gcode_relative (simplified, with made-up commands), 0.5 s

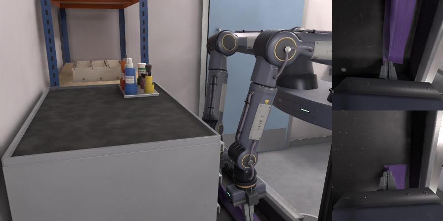R 427 -64 634, -17 0 -99, -99 0 17, 2. L 427 164 633, -18 0 -98, -98 0 18, 2. Base. Camera 869 829 1216, -24 -93 -29, -97 25 0

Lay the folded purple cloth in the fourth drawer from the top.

T1 G91 G1 X40.4 Y-0.2 Z-36.9 A-0.3 B-8.2 C0.0 S1.3
T2 G91 G1 X39.5 Y-0.6 Z-36.5 A-0.1 B-8.7 C0.0 S1.3
